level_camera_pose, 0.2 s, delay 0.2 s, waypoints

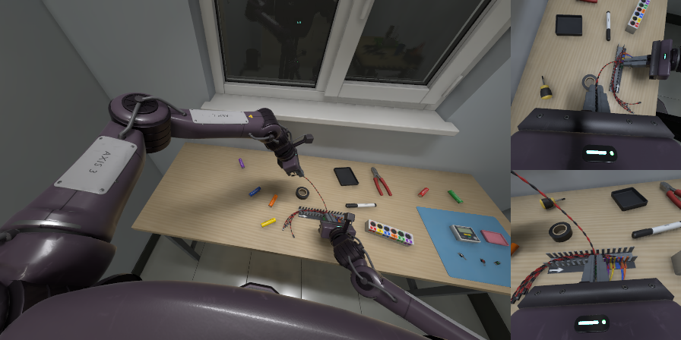R 302 668 297, 12 57 81, 99 0 -15, 3. L 177 525 416, 55 84 -2, -3 0 -100, 2. Camera 711, 0 77 63, 100 0 0
R575667324512557581599500485003 L544631354555584498497500400002

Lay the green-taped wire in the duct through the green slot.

R575668324512557581599500485004 L544632354555583499498500400004
